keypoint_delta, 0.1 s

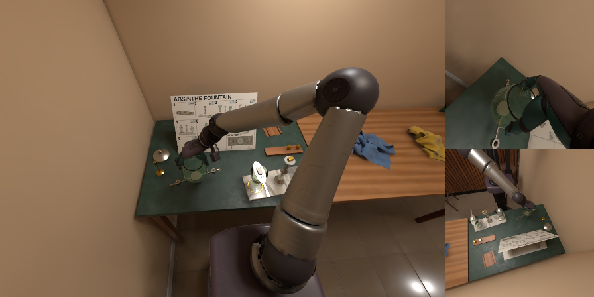R -118 631 396, 0 100 0, -99 0 -12, 94, tips 15 -8 124, 24 102 124, 6 101 125, -10 42 56, -22 42 51. Base. Camera 795, 0 79 61, 100 0 0

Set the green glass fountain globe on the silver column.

R518454500485501497514501503t502537501i499479502m500484500r499501500l500500500 B500500500
